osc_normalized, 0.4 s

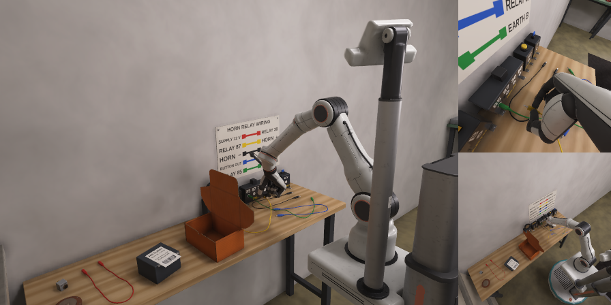R 695 -8 55, 26 32 -91, 12 -95 -30, 0, tips 24 53 154, 27 77 156, 9 64 89, -14 61 79, -31 60 72. Base. Camera -528 894 761, 83 -48 -28, -51 -86 -5

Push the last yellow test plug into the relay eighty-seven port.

[0.146, -0.078, -0.082, 0.062, 0.046, 0.015, 1.00, 0.009, 0.014, -0.013, 0.005, -0.013, -0.014, 0.000, 0.000, 0.000, 0.000, 0.000, 0.000, 0.000, 0.000, 0.000, 0.000, 0.000, 0.000]
